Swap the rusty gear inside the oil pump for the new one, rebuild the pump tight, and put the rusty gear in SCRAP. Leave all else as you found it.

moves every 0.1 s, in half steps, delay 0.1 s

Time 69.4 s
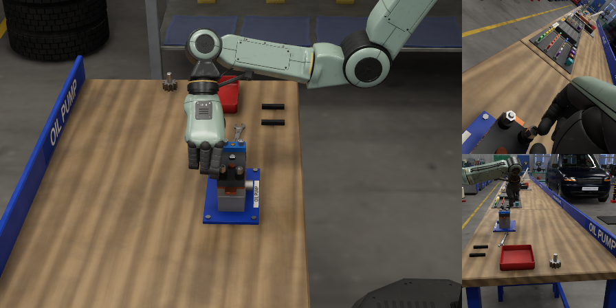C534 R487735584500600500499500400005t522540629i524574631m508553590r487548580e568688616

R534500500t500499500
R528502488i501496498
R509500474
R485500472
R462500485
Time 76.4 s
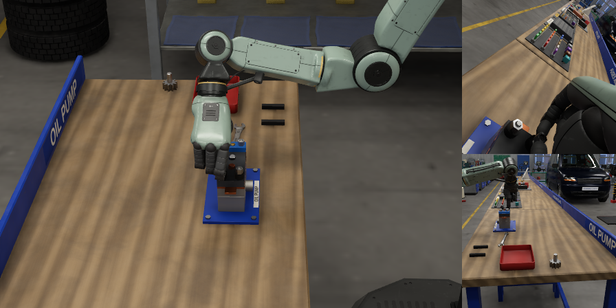C534 R490736582500600500492500400000t522542628i524569631m508553580r486549572e572690616

R500492500i502491495m500501497r500501497
R500494500
hold
Rr500502498
hold
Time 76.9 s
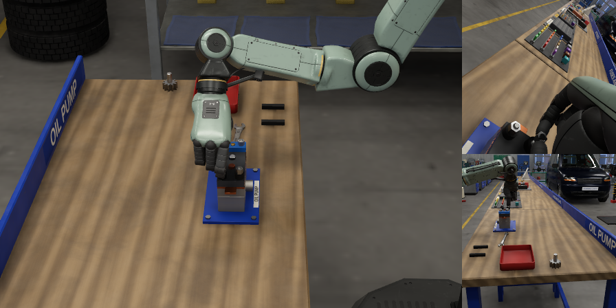C534 R490735582500600500492500400000t522542628i525569630m508554576r486550568e572690616

R500498500t502509496i501492496
R500488500t502506497i501494497
R500478497500502500500t502505498i501495498
R490470483500504500500t501504499i501496498
R479468465500508500500t500503499i500497498
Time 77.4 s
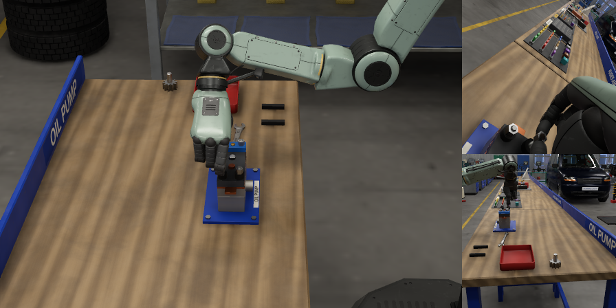C534 R490731582500600500491500400000t523542628i525569631m508554576r486552567e571689615

R463480441500514500500r500499501
R453498424500518500500t500502499i500497498m500500501r500499502
R448506415500520500500m500499502
R449514417500520500500i501498499m500499503r500499502
R461538435499516502500r500499502
